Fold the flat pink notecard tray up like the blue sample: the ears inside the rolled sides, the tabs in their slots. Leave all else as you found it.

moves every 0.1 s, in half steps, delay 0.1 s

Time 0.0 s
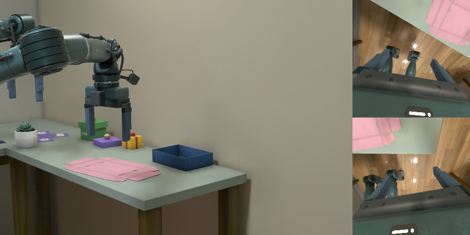C511 R456580615500600500580500440110e434520544 L388564681501600500581499441110e321525711

hold
B502498499
B506493495
B511485489
B516478484
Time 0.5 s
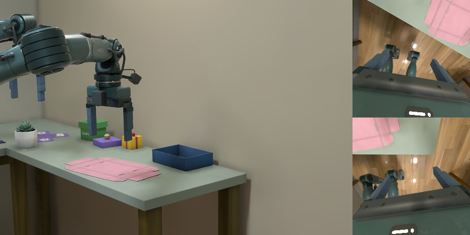C511 R460580613500600500579500439110e437520542 L393564680501600500580499440110e326525711

B521472480
B524468477
B526465475
B526464475
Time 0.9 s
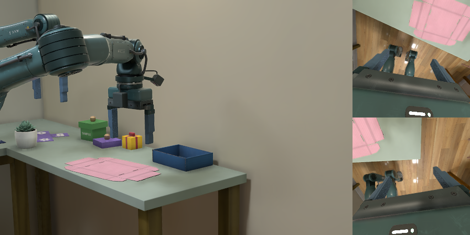C511 R476580604500600500575500434110e448520534 L413565675501600500576499435110e348525710

B526465475
B524468477
B520473480
B516478484
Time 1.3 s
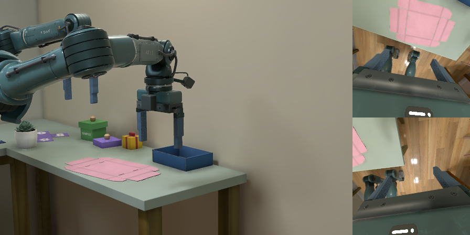C511 R494581592500600500570501429110e460520526 L437565667500600500571500430110e373525708

B511485489
B506492494
hold
hold
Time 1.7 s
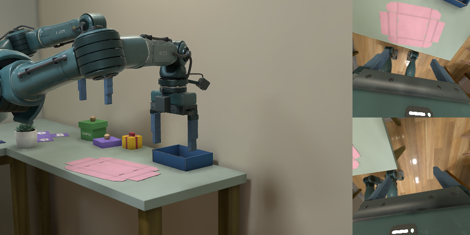C511 R498580589500600500569501428110e464520522 L442565666500600500570500428110e380524706

hold
hold
R500500500500500500490 L500504503500500500497
L499520510
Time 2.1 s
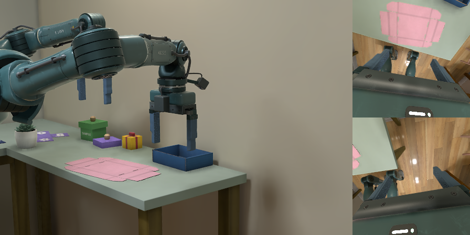C511 R498580589500600500569500428106e464520522 L441565666501600500570500429107e380525707

R500500500500500500475 L499542520500498500494
L498566533500496500500
R500500500500500500472 L497582540500496500494
L496590544500496500500
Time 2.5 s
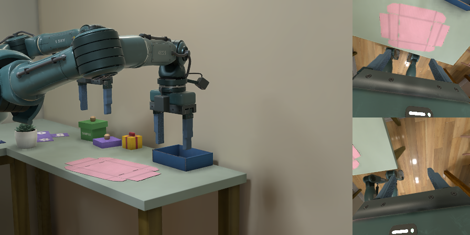C511 R498580589500600500569500428074e464520522 L441577672500600500571500430095e377531711

R500500500500500500471 L496592544500496500494
L496588544500496500500
R500500500500500500471 L496590544500496500495
L498592546500494500500
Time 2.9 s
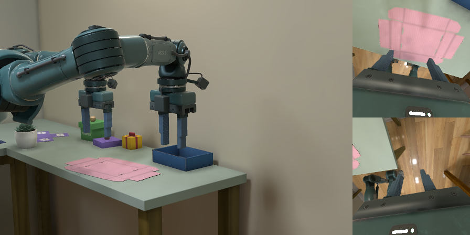C511 R498580589500600500569500428038e464520522 L440596681500600500573500432084e373541715

R500500500500500500478 L497588543500494500496
L498572536
L496556529500498500500
L500530516
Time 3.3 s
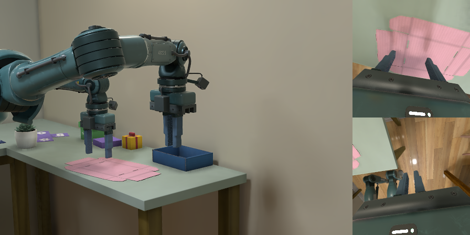C511 R498580589500600500569500428016e464520522 L440612689500600500575500434080e370549717

hold
L500500500
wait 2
R500502500
R498504499502500501500
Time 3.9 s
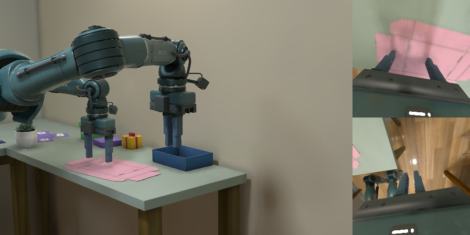C511 R498580589500600500569500428016e464520522 L440613690500600500575500434080e370550717

R498508496503500503500
R495512493506498505500e496518489
R492518493506498508500
R491522495508498509500
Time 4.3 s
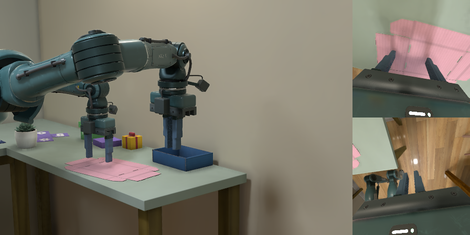C511 R497582588497600503570505428016e463524520 L440613690500600500575500434080e370550717

R490526499511496512500
R485532503512492513500
R480536511515490513500
R473540522517488514500e504556495
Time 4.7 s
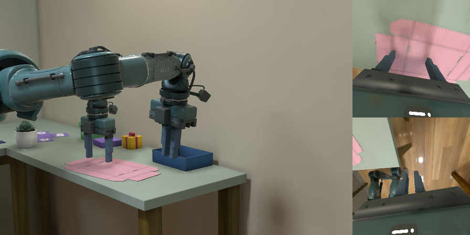C511 R494589589488599511572516432016e463534517 L440613690500600500575500434080e370550717

R470540532518484516500e510564504
R463540542518478516500e514574512
R458538554518474516500e519570521
R451534566519470514500e521568531
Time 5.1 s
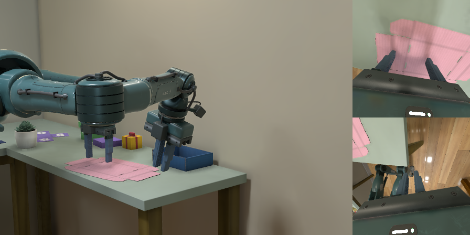C511 R487597596475595521577532445016e465548519 L440613690500600500575500434080e370550717

R446528578519464514500e527562545
R439524582518460513500e531554556
R438514587519456509500e535542567
R432508587519452506500e533536571
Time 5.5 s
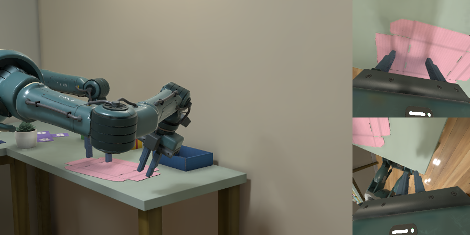C511 R474603615459588524586546478016e472559531 L440613690500600500575500434080e370550717

R431502583516450503500e534526580
R432498579513450501500e534512585
R433494571510448495500e533498590
R435492563507448492500e529490589
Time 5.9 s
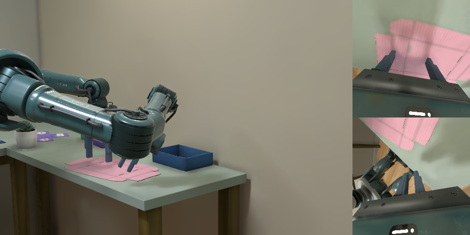C511 R461603630451586516587548510016e479563549 L440613690500600500575500434080e370550717

R440490551506450490500e525476588
R448492542503452487500e520466584
R454492534500454484500e516460580
R464494527499458483500e510456577
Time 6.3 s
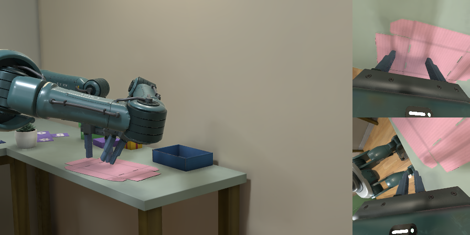C511 R449601640456590501581539543016e483556567 L440613690500600500575500434080e370550717

R473496519497462485500e506450566
R481496513496466483500e501454559
R488496508496470483500e498456551
R492496506496474483500e497456543
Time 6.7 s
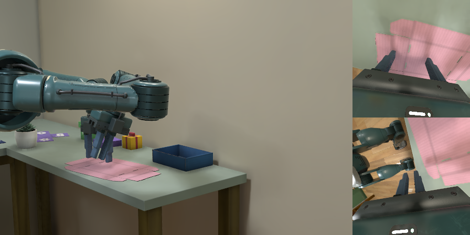C511 R444600644471595487570530565016e484547579 L440613690500600500575500434080e370550717

R497498503496480486500e495462536 Le500504500
R500498503496484489500e495470527
R502498501497488492500
R500498500497492495500e496486517
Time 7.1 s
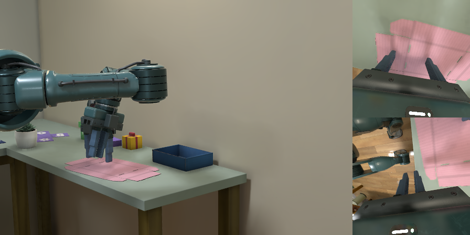C511 R443599645481596482564526572016e483540585 L440613690500600500575500434080e370550717

R500500500498496496500
hold
hold
hold
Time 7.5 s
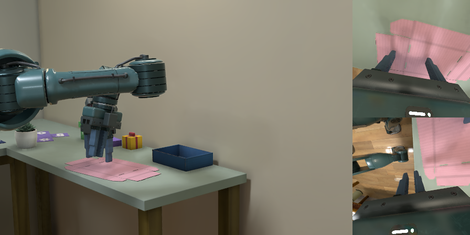C511 R443599645483597481563526573016e483539586 L440613690500600500575500434080e370550717

R500512500 L500502497
R500526500 L500504494
R500540500 L498508493
R499550502 L497508492
R499554502499498502500 L497508492
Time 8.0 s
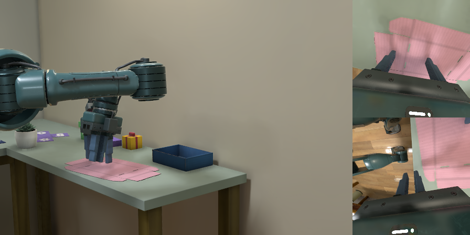C511 R443605645483597480563526573016e483543587 L439614688500600500575500434080e370551717

R499552502e498520509 L498510490500498500500
R499540502 L498514493
R500524503 L500518497
R502514501 L500518500
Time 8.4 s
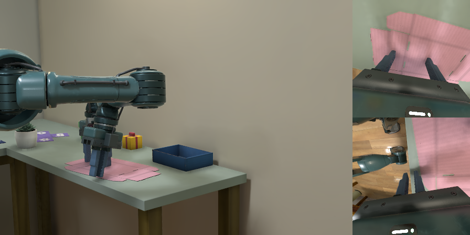C511 R443615645483596480562527574016e482546588 L439617687500600500576500435079e370552717

R500510500 L502520501
R500510500 L500522500
hold
hold
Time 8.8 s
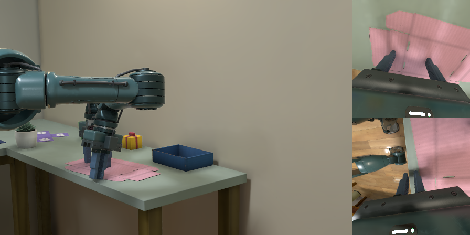C511 R443615646484597480562526574015e482547589 L439617687501600500576500435079e370552716

R506506502 L500526500
R509504505 L500528500
R511502509
R514502512
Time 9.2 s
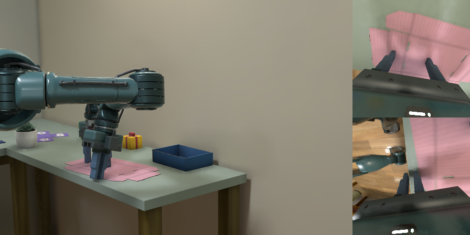C511 R444615646483596479562527574015e482547589 L439617687501600500576500435079e370552716

R509500508
R508496507
R508494507
R508490507
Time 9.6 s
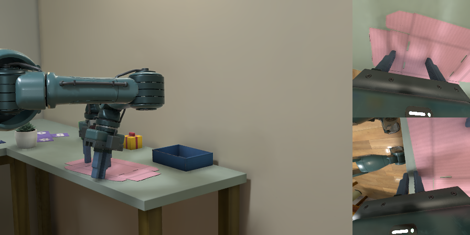C511 R444615647482596479562527573014e482547589 L439617687501600500576500435079e370552716

R508486507
R509482508
R511480509503502500500
R512478513
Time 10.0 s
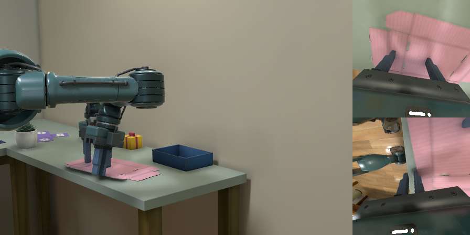C511 R445612647482596479562527573014e482546589 L439617687501600500576500435079e370552716

R517480517
R518482519501500498500
R520486523
R523492525
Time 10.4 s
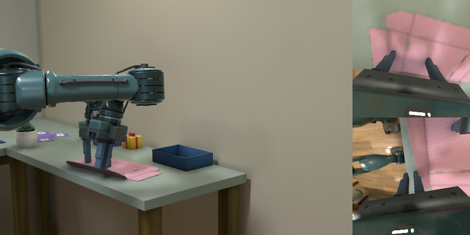C511 R447608649482596479562527573013e482544590 L439617687501600500576500435079e370552716

R525498527
R526508528
R525518527
R523522522
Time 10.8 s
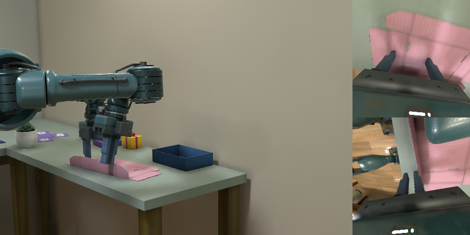C511 R451608654482596480562527573015e481544593 L439617687501600500576500435079e370552716

R517516520
R515516516e496502510
R509514511e499496504
Le501508498
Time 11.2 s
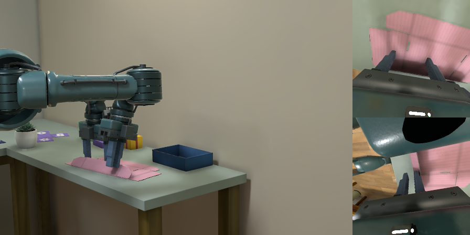C511 R454610657483596480563526573015e480545595 L439617687501600500576500435079e370552716

hold
hold
R502484501
R506466505503500497497
